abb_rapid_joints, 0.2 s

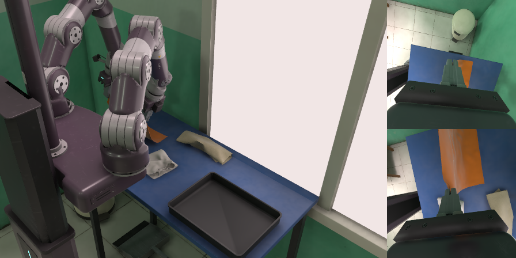R joints -34 38 24 89 49 28 79, 388 126 165, -8 37 -93, 100 4 -7, 2. L joints 16 39 9 115 -54 25 -54, 386 363 176, -7 34 -94, 100 4 -6, 2. Torso joints 806. Base. Camera -444 -913 1041, 60 56 -58, 69 -72 1
T_ROB_R: MoveAbsJ [-34.0,38.5,24.3,89.3,48.7,27.7,78.9], vmax, fine, tool0;
T_ROB_R: g_MoveTo 1.9;
T_ROB_L: MoveAbsJ [16.0,38.9,8.5,115.2,-53.8,25.4,-53.8], vmax, fine, tool0;
T_ROB_L: g_MoveTo 1.8;
Set_torso [805.8];
Set_base [0.0,0.0,0.0];

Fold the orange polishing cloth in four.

T_ROB_R: MoveAbsJ [-34.9,39.1,26.6,89.4,52.0,27.5,75.9], vmax, fine, tool0;
T_ROB_R: g_MoveTo 4.8;
T_ROB_L: MoveAbsJ [16.7,39.7,11.1,116.1,-58.7,24.5,-48.6], vmax, fine, tool0;
T_ROB_L: g_MoveTo 0.0;
Set_torso [808.6];
Set_base [0.0,0.1,0.0];
